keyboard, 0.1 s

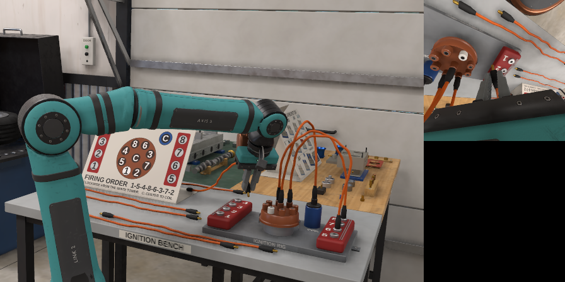R 124 379 1361, -14 92 36, -96 -5 -26, 14. Base. Camera 539, 1 18 98, 100 -5 0

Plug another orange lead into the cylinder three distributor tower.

> d14 s10 i4 e1 j1 x14
